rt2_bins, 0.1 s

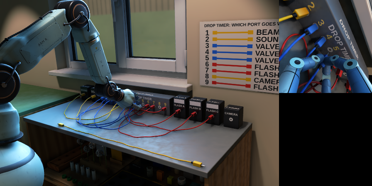R 649 8 52, 85 0 -53, 26 -87 42, 4, tips 0 -12 146, 3 2 142, -11 9 147. Base. Camera -403 -844 484, 76 60 -27, 61 -79 -6

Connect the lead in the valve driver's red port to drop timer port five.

0 128 128 128 128 128 128 255 128 128 128 128 128 128 128 128 128 128 128 128
